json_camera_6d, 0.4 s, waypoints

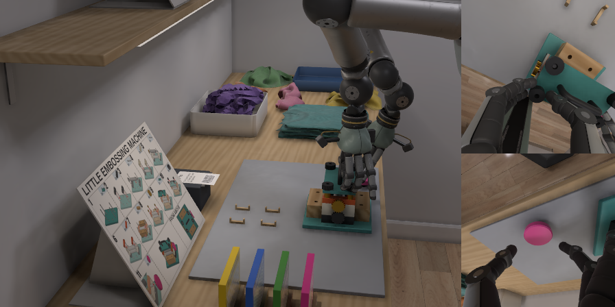R 383 37 1871, -29 82 49, -47 32 -82, 70, tips 0 -45 145, 23 103 129, 0 43 147, -23 101 131. L 292 70 1600, 1 94 35, -23 -34 91, 29, tips 0 22 145, 23 -11 144, 0 -25 147, -23 -78 145. Base. Camera 765, -1 -94 -35
{"right": {"position": [0.383, 0.037, 1.871], "rotation": [0.832, 0.471, -0.295, -0.472, 0.320, -0.821], "gripper": 0.070, "thumb": [0.000, -0.045, 0.145], "index": [0.023, 0.103, 0.129], "middle": [0.000, 0.043, 0.147], "ring": [-0.023, 0.101, 0.131]}, "left": {"position": [0.292, 0.070, 1.600], "rotation": [-0.973, 0.086, -0.213, -0.230, -0.340, 0.912], "gripper": 0.029, "thumb": [0.000, 0.022, 0.145], "index": [0.023, -0.011, 0.144], "middle": [0.000, -0.025, 0.147], "ring": [-0.023, -0.078, 0.145]}, "base": [0.000, 0.000, 0.000]}

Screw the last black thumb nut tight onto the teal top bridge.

{"right": {"position": [0.382, 0.037, 1.871], "rotation": [0.831, 0.471, -0.295, -0.472, 0.319, -0.822], "gripper": 0.070, "thumb": [0.000, -0.045, 0.145], "index": [0.023, 0.102, 0.129], "middle": [0.000, 0.043, 0.147], "ring": [-0.023, 0.103, 0.129]}, "left": {"position": [0.290, 0.071, 1.599], "rotation": [-0.365, 0.334, -0.869, -0.931, -0.129, 0.341], "gripper": 0.035, "thumb": [0.000, 0.027, 0.145], "index": [0.023, -0.024, 0.147], "middle": [0.000, -0.024, 0.147], "ring": [-0.023, -0.100, 0.131]}, "base": [0.000, 0.000, 0.000]}
